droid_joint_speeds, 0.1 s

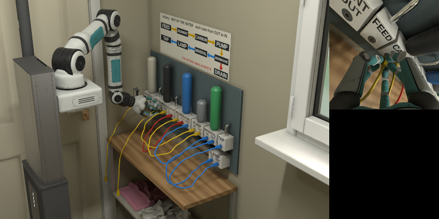R joints -33 64 117 42 -63 91, 591 173 1002, 88 -13 -45, -15 -99 0, 20, tips 0 -17 144, 18 -6 145, 10 14 144, -9 18 145, -18 -8 145. Torso joints 935. Base. Camera -578 -1834 1956, 48 79 -38, 85 -52 -1

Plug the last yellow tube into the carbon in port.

[0.00, 0.00, 0.00, 0.00, 0.00, 0.00, 0.82, 0.000, 0.000, 0.000, 0.000, 0.000, 0.000, 0.000, 0.000, 0.000, 0.000, 0.000, 0.000, 0.000, 0.000, 0.000, 0.000, 0.000, 0.000, 0.00]
